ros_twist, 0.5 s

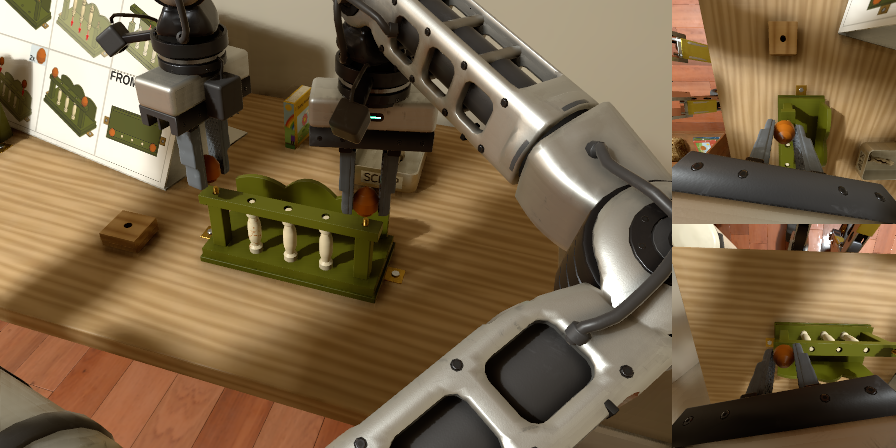R 442 -123 131, -1 0 -100, -44 90 1, 26. L 407 52 130, -1 0 -100, 100 -3 -1, 26. Base. Camera 24 -313 471, 68 37 -63, 49 -87 2

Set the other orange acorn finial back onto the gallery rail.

right_twist: {linear: {x: 0.009, y: 0.004, z: -0.014}, angular: {x: 0.00, y: -0.01, z: 0.18}}
right_gripper: {position: 0.016}
left_twist: {linear: {x: 0.012, y: 0.000, z: -0.015}, angular: {x: 0.00, y: -0.01, z: 0.12}}
left_gripper: {position: 0.001}
cmd_vel: {linear: {x: 0.000, y: 0.000}, angular: {z: 0.000}}
